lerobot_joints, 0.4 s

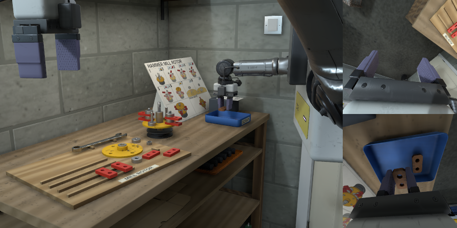R joints 117 102 -119 90 -96 87 -80, 311 -700 71, 0 0 -100, -94 35 0, 28. L joints -32 138 37 91 129 -85 27, 516 347 352, 0 0 -100, 0 -100 0, 94. Torso joints 424. Base. Camera 214 846 404, 21 -95 -23, -98 -21 -1
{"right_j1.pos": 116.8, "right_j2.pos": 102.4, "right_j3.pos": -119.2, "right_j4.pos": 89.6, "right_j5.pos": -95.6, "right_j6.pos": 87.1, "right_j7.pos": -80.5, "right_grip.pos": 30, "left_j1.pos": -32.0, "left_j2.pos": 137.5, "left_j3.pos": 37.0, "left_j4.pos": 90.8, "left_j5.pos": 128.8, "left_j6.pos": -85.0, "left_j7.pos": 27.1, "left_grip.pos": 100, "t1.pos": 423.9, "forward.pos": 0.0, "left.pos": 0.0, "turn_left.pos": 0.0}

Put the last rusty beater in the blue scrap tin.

{"right_j1.pos": 113.8, "right_j2.pos": 100.9, "right_j3.pos": -123.9, "right_j4.pos": 87.8, "right_j5.pos": -94.0, "right_j6.pos": 79.5, "right_j7.pos": -80.6, "right_grip.pos": 1, "left_j1.pos": -32.0, "left_j2.pos": 137.5, "left_j3.pos": 37.0, "left_j4.pos": 90.8, "left_j5.pos": 128.8, "left_j6.pos": -85.0, "left_j7.pos": 27.1, "left_grip.pos": 100, "t1.pos": 423.9, "forward.pos": 0.0, "left.pos": 0.0, "turn_left.pos": 0.0}
